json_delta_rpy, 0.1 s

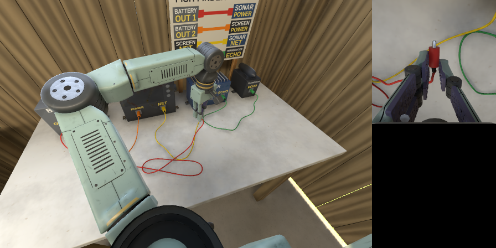R 655 -217 895, 5 3 -100, 40 -92 -1, 14. Base. Head -17 47. Camera 232 -24 1321, 66 -20 -73, -30 -95 0

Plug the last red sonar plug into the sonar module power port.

{"arm": {"position": {"x": 8.6, "y": -23.9, "z": -3.4}, "rotation": {"roll": 0.0, "pitch": -0.2, "yaw": -3.7}, "grip": 0.00}}
